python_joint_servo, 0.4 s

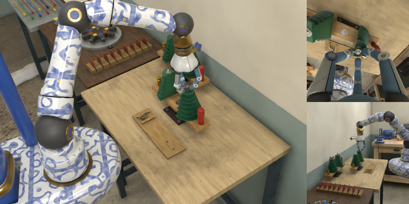R joints -64 41 -65 94 39 71 70, 508 168 188, 1 0 -100, 19 -98 0, 22, tips 0 -18 147, 17 10 147, -16 10 147. Torso joints 534. Base. Camera 257 -822 1040, 10 74 -67, 97 -21 -10
arm.servo_j([-1.116, 0.717, -1.131, 1.633, 0.679, 1.234, 1.227])
arm.gripper.move(0.022)
arm.move_thumb(0.000, -0.018, 0.147)
arm.move_index(0.017, 0.010, 0.147)
arm.move_middle(-0.016, 0.010, 0.147)
torso.move(0.534)
base.move(0.000, 0.000, 0.000)

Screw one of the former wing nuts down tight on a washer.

arm.servo_j([-1.186, 0.843, -1.295, 1.623, 0.831, 1.329, 2.003])
arm.gripper.move(0.021)
arm.move_thumb(0.000, -0.019, 0.146)
arm.move_index(0.015, 0.009, 0.146)
